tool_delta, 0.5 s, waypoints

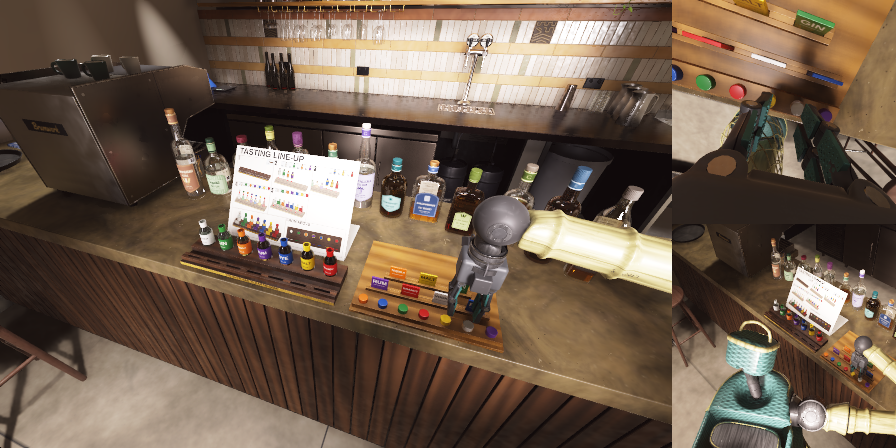R 284 522 409, -1 100 0, 95 1 -32, 40. Base. Head -16 36. Camera 615, 0 59 81, 100 0 0

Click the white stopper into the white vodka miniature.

R499521521499500500500 B500500500
